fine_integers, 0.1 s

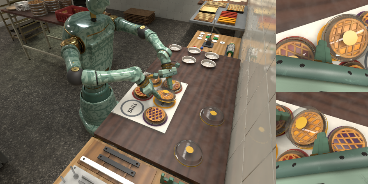R 681 -225 97, 61 28 -75, 49 -87 8, 0. L 712 -86 73, 42 -37 -83, -56 -82 9, 0. Base. Camera 904 -953 790, -33 68 -66, 90 44 0
68120,-22495,9702,-27307,-7633,-10682,0,71210,-8631,7344,26763,-7872,7674,0,0,0,0

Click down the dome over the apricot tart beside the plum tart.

68087,-22248,9177,-27206,-7684,-10696,0,71031,-8869,8007,26624,-7946,7660,7,17,17,-2
